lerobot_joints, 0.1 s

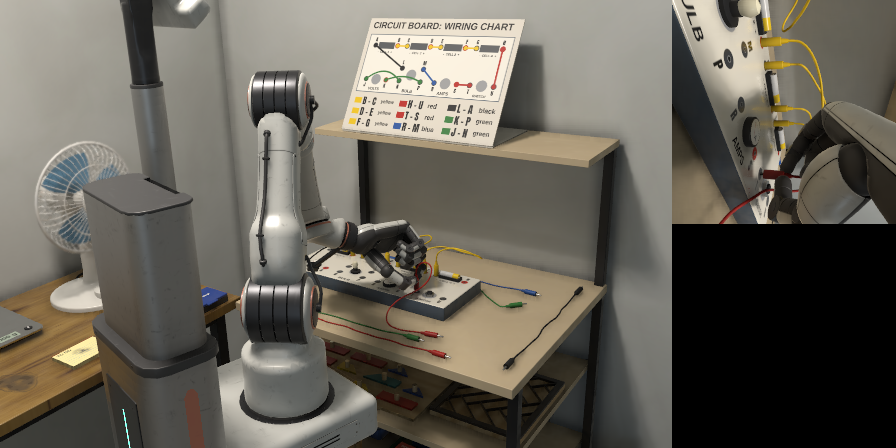R joints -46 15 132 -111 69 68, 539 153 815, 33 -70 -63, 94 31 15, 0, tips 25 54 154, 26 79 155, 9 62 97, -14 57 87, -30 57 78. Torso joints 380. Camera -537 -967 1519, 56 75 -34, 79 -61 -5
{"j1.pos": -45.7, "j2.pos": 15.3, "j3.pos": 131.7, "j4.pos": -111.5, "j5.pos": 69.0, "j6.pos": 67.8, "grip.pos": 0, "thumb_x.pos": 24.5, "thumb_y.pos": 53.5, "thumb_z.pos": 154.1, "index_x.pos": 26.1, "index_y.pos": 79.1, "index_z.pos": 155.2, "middle_x.pos": 9.4, "middle_y.pos": 61.6, "middle_z.pos": 97.3, "ring_x.pos": -13.7, "ring_y.pos": 57.1, "ring_z.pos": 87.1, "little_x.pos": -29.8, "little_y.pos": 56.8, "little_z.pos": 78.3, "t1.pos": 380.0}

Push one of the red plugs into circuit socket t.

{"j1.pos": -45.6, "j2.pos": 16.3, "j3.pos": 131.7, "j4.pos": -112.1, "j5.pos": 69.1, "j6.pos": 68.9, "grip.pos": 0, "thumb_x.pos": 27.5, "thumb_y.pos": 73.5, "thumb_z.pos": 143.1, "index_x.pos": 30.1, "index_y.pos": 62.1, "index_z.pos": 146.2, "middle_x.pos": 9.3, "middle_y.pos": 61.6, "middle_z.pos": 93.3, "ring_x.pos": -13.7, "ring_y.pos": 58.1, "ring_z.pos": 83.1, "little_x.pos": -29.8, "little_y.pos": 57.8, "little_z.pos": 75.3, "t1.pos": 379.8}
